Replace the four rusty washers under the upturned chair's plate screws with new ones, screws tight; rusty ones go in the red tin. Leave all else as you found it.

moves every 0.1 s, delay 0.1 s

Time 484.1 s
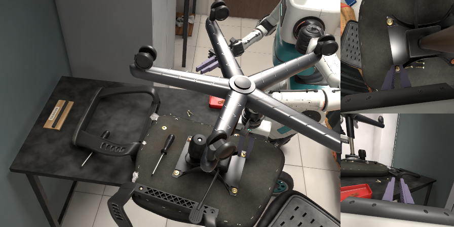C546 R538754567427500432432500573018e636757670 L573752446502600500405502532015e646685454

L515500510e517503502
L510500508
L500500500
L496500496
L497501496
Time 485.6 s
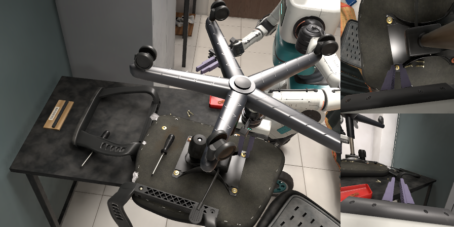C546 R538754567427500432432500573018e636757670 L573752446502600500405502532015e647685454

L517499508
L513500511
L499501507501500498500e493503498
L486501499e479503496
R500500499 L483500492
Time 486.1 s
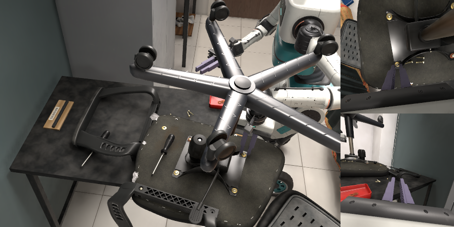C546 R538754567427500432432500573018e636757670 L574752449500600500406500533014e648685454

R499501500 L487499490
L501499494
R499500501 L513499501
L517499507
R501499500 L513500510
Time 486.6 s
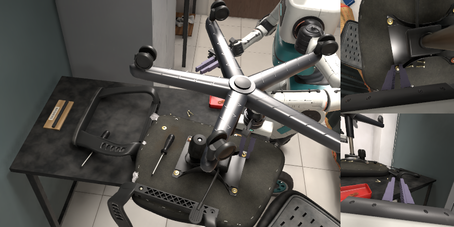C546 R537754567427500432432500573018e636757670 L574752446499600500406499533015e649685455

L499500506
R501500499 L486500500
L483500493
R499501500 L487500489
L501500494e506504500
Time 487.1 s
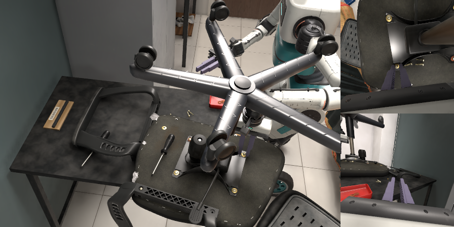C546 R538754567427500432432500573018e636757670 L573752447502600501405502532015e646684454

R499500501 L513500501
L517500508
L513500510
R501500500 L499500506
R501500499 L486499500
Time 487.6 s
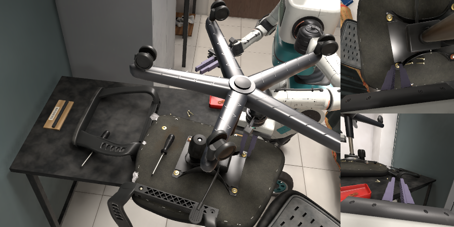C546 R537754567427500432432500573018e636757670 L575752449498600501406498533015e650685455

L483500493
L487500489
R499501501 L500499493
L512499500
L509499505
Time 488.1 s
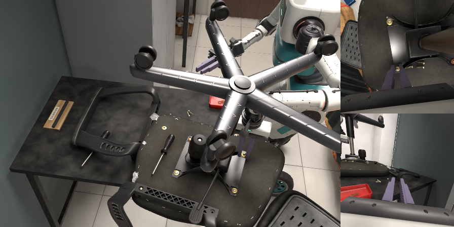C546 R538754567427500432432500573018e636757670 L573752446501600501406501533014e647685454

L501500506
L499500504
hold
hold
L500503501
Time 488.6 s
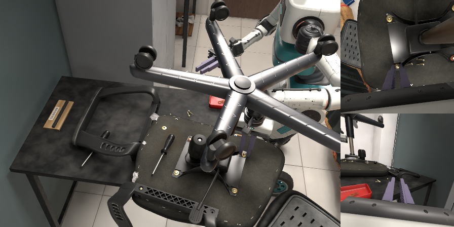C546 R538754567427500432432500573018e636757670 L574752448500600501406500533014e649684455

L499504502e499503499
L495503504499500500500e495504499
L490501504
L488501500
L490500495
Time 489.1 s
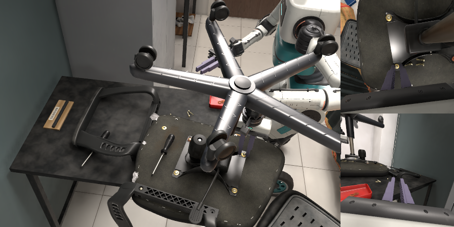C546 R538754567427500432432500573018e636757670 L573753448502600499405502532016e646685454

L501500496
L513500500
L517500506
L512500509
R501499500 L498500506
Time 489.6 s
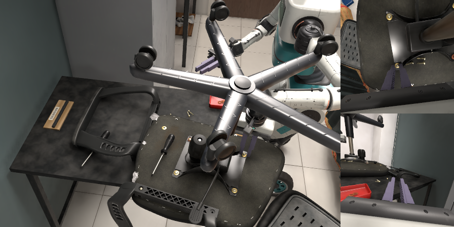C546 R537754567427500432432500573018e636757670 L575753450498600500406498534015e652685455

R501499499 L486500499
L483500493
R499501500 L488500491
L501500494
R499501501 L513500500e519504502
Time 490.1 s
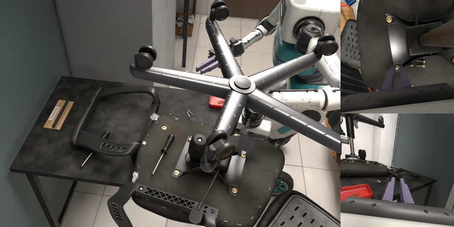C546 R538754567427500432432500573018e636757670 L573753447502600500405502532015e646684454

L517500506
R501499500 L512500509
L499500506
R501499499 L486500500
L483500493
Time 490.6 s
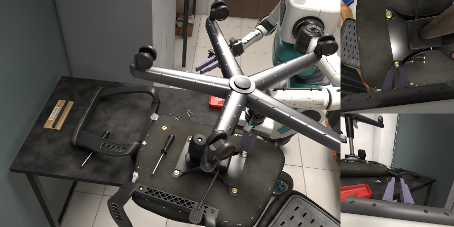C546 R538754567427500432432500573018e636757670 L574753450501600500405501533015e648685454

R499501500 L487500491
L501500494
R499501501 L513500500
L517500506
R501499500 L512500509
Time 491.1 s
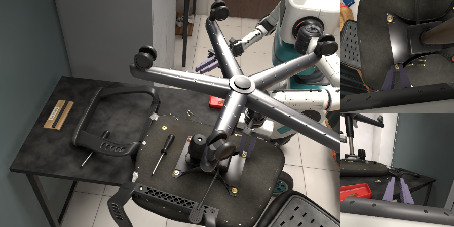C546 R537754567427500432432500573018e636757670 L575753449498600500406499534016e651685455

L499500506
R501499499 L486500499
L483500493
R499501500 L488500491e490503498
L501500494e507503501
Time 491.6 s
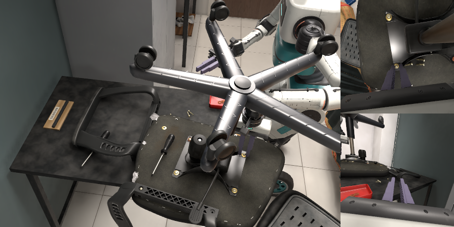C546 R538754567427500432432500573018e636757670 L573753447502600500405502532015e646685454

L513500500e519502503
L517500506e519501503
L512500509
L499500506
R501499499 L486500500
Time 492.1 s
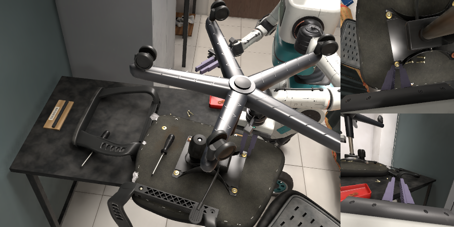C546 R538754567427500432432500573018e636757670 L575753450499600500406499533014e650685455

L483500493
L487500491
R499501501 L501500494
L513500500
R500500501 L517500506
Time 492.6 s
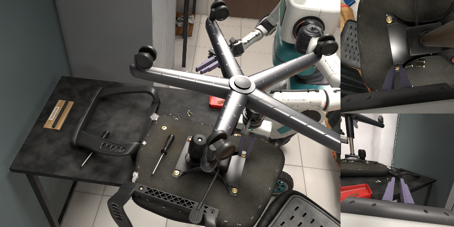C546 R538754567427500432432500573018e636757670 L574753447499600500406500533015e650685455

L512500509e510503501
L499500506
R501499499 L486500500
L483500493
L487500491
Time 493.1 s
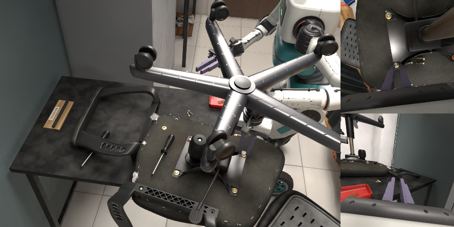C546 R538754567427500432432500573018e636757670 L574753448502600500405502532016e647685454

L495500496
R499501501 L502500502
L503500504
R500500500 L502500503
hold
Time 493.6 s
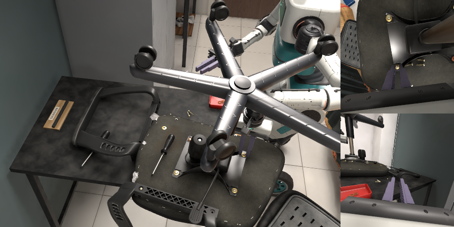C546 R538754567427500432432500573018e636757670 L574753448500600500406500533014e648685455

hold
L495500503
L491500505
L489500501
L490500496
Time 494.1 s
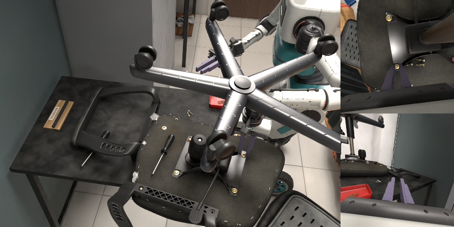C546 R538754567427500432432500573018e636757670 L573753448502600499405502532016e646685454

L502500495
L514499500e521503503
L517500506501500501500
L512501508
L500501505
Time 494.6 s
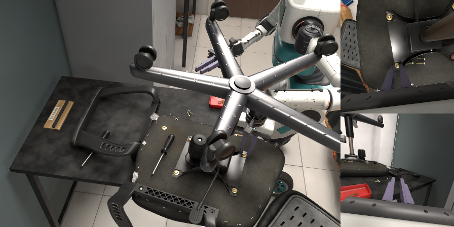C546 R537754567427500432432500573018e636757670 L575753450498600500406498534015e652685455

L487500499
L483500492
L488500491
L502500495
R499501501 L514500500
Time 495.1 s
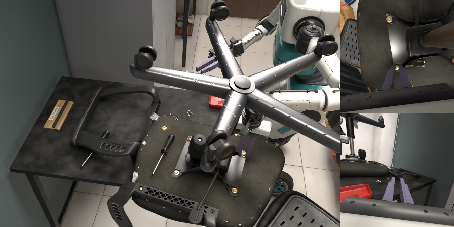C546 R538754567427500432432500573018e636757670 L573753447501600501405501532014e647685454

L517500506
L513500509
R501499499 L499500505e494503498
L486500499
L483500492
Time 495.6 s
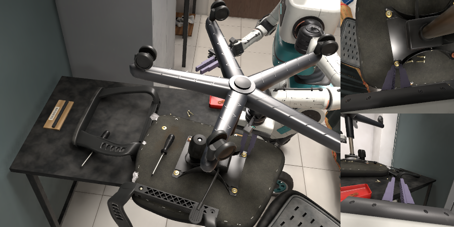C546 R538754567427500432432500573018e636757670 L574753449501600501405500532015e648685454

L488500491
L502500495
R499500501 L514500500
R500500501 L517500506
L513500509
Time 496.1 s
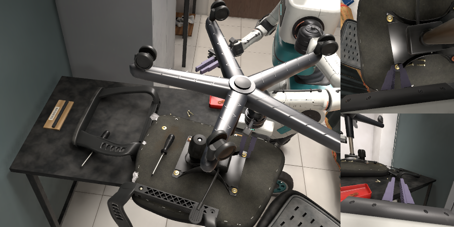C546 R537754567427500432432500573018e636757670 L575753449498600500406498533016e651685455

L499500505
R501499499 L486500498
L483500492
L488500491
L502500495e507504500
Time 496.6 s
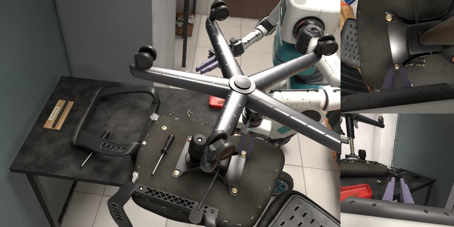C546 R538754567427500432432500573018e636757670 L573753447502600501405502532015e646684454

R499501501 L514500500
L517500506
L513500509
R501499500 L499501505
R501499499 L486502499
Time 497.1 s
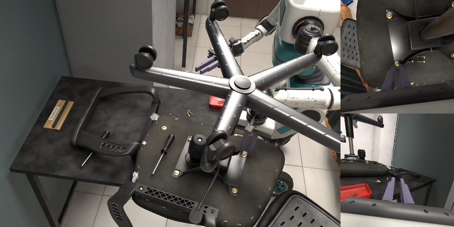C546 R538754567427500432432500573018e636757670 L575753450499600500406499533014e651685455

L482502493
L488500491
R499501500 L502500494
R499501501 L514500499
R500500501 L517500506e520502503
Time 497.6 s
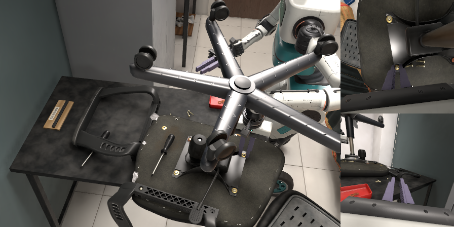C546 R538754567427500432432500573018e636757670 L574753447499600500406499533015e650684455

L513500509e511503502
L499501505e494501499
R501500499 L486502500e480500496
L483502493
L488501491
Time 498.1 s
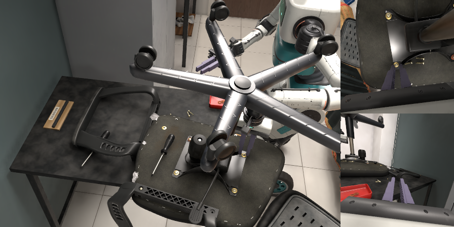C546 R538754567427500432432500573018e636757670 L573753448502600500405501532015e647685454

L502502495
L514502501
L509501503
R500499500 L501500502
L499501501
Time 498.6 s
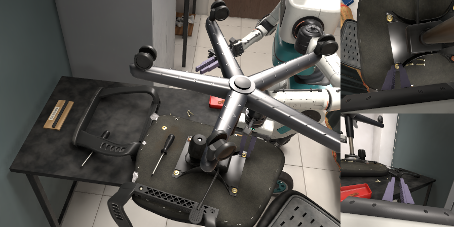C546 R538754567427500432432500573018e636757670 L574753448499600500406499533014e650685455

hold
L499500500
hold
L499500501
L495500503
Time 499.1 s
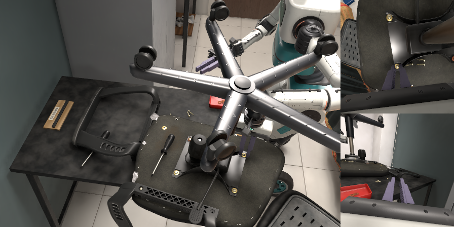C546 R538754567427500432432500573018e636757670 L574753448500600500405500533014e649685455

L491501505
L490501500
L491501495
L501501495
L513501499e521503503
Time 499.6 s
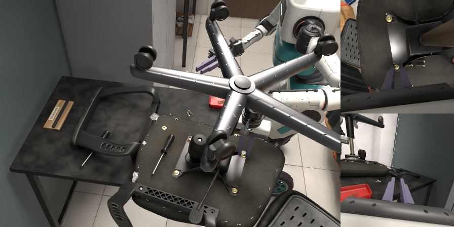C546 R538754567427500432432500573018e636757670 L573753447502600501405502532015e646684454

L517501505
L512501509
L499501506
L488501499
L484501493
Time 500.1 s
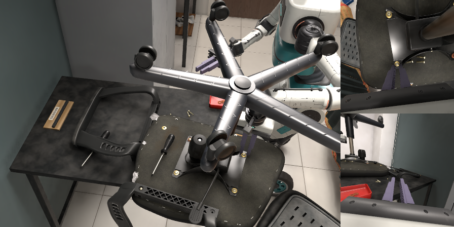C546 R538754567427500432432500573018e636757670 L574753450500600501405500533015e648685454

L488501490
L501501493
R499501500 L511501498
R500500500 L509501501
L501501502
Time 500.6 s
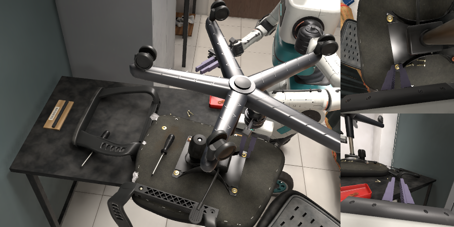C546 R538754567427500432432500573018e636757670 L574753448499600500406499533015e649685455

L499501502
L499501501
hold
hold
L495501503
L490501505
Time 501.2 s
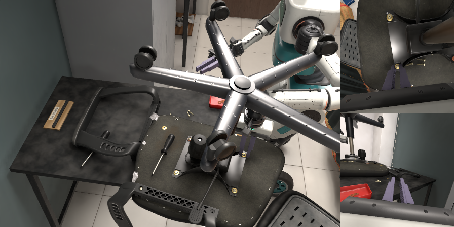C546 R538754567427500432432500573018e636757670 L574753448500600500405500533014e648684454

L489501500
L490501495
L501501495e508504500
L513501499e521504503
L516501505e520502504
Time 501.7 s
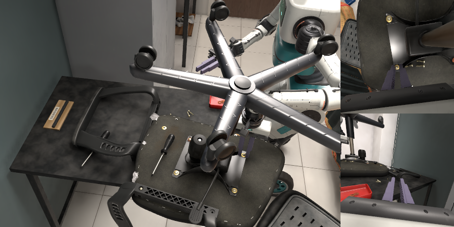C546 R538754567427500432432500573018e636757670 L574753447501600500406500533014e649685455

L512501510
L499501506
L487501499
L485501493
L488501490
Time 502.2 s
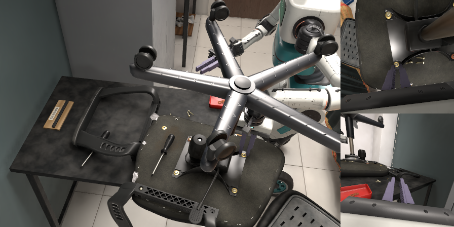C546 R538754567427500432432500573018e636757670 L574753449501600501405501532015e647685454

L501501493
R499501500 L511501498
L509501501
L501501503
L499501502
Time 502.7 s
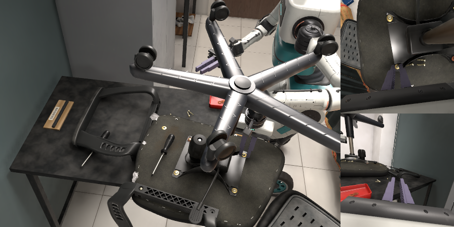C546 R538754567427500432432500573018e636757670 L574753448499600500406499533014e649685455

hold
hold
L500496500
L500492500
L500490500
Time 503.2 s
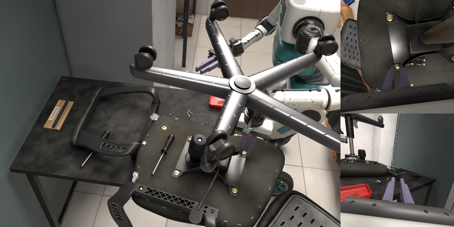C546 R538754567427500432432500573018e636757670 L574751448500600500406500533014e649684455

L499490502
L495493513e494503498
L489497527501500499500e488504498
L482499535501501499500
L477499537501501499500
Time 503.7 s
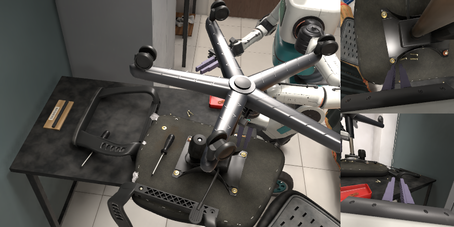C546 R538754567427500432432500573018e636757670 L569748458501600501406500533014e644685454

L471499534501500498500
L466499529501500497500
L462497521500500498500
L459495514499500499500
L457494506498500500500
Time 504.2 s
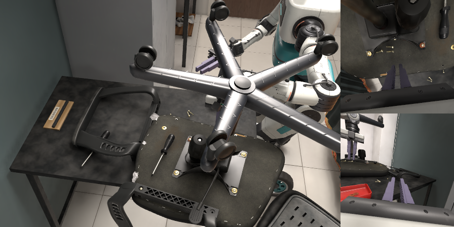C546 R538754567427500432432500573018e636757670 L552747471505600502406504533014e625685454

L456495499498499501500
L456499491499499503500
L459505484500500504500
L469508483500500504500
L480509486500500503500
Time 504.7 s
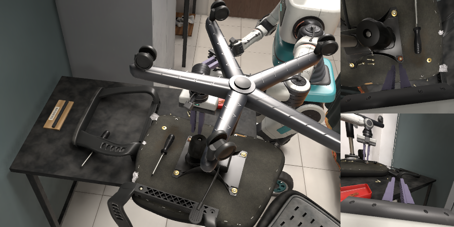C546 R538754567427500432432500573018e636757670 L529747467502600500405502532014e604686460

L490506491
hold
hold
hold
L500502500499501501503
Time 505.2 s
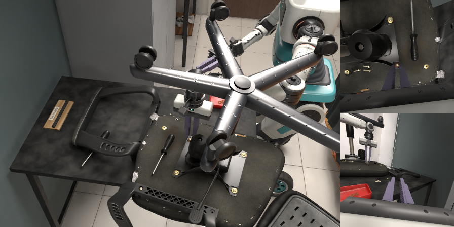C546 R538754567427500432432500573018e636757670 L526749464500600500405500533014e600686461

L499504500
L500505500
L500506500
L500506500
L500506500
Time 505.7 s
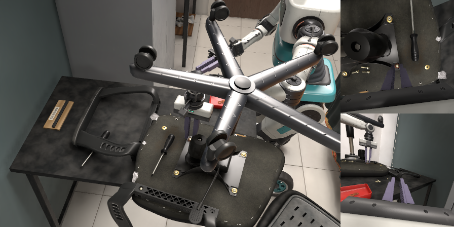C546 R538754567427500432432500573018e636757670 L525752464500600500406500533017e601687461

L500505500
L500503500
hold
hold
L495500504500500500497
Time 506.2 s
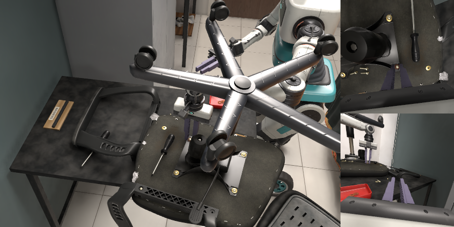C546 R538754567427500432432500573018e636757670 L525753464500600500406500533017e601687461

L491500509
L494499512
L497499515
L505499503
L509500489
